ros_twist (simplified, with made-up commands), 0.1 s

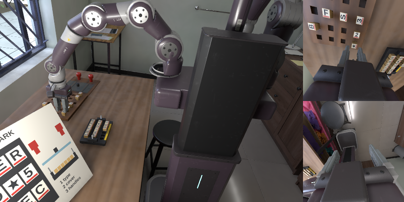R 306 -167 279, 0 0 -100, 0 -100 0, 94. L 31 645 59, 0 0 -100, -8 -100 0, 26. Base. Camera -739 223 661, 84 1 -54, 8 -99 10

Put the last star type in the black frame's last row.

right_twist: {linear: {x: 0.000, y: 0.000, z: 0.000}, angular: {x: 0.00, y: 0.00, z: 0.00}}
right_gripper: {position: 0.094}
left_twist: {linear: {x: 0.009, y: -0.009, z: -0.028}, angular: {x: 0.00, y: 0.00, z: 0.00}}
left_gripper: {position: 0.026}
cmd_vel: {linear: {x: 0.000, y: 0.000}, angular: {z: 0.00}}
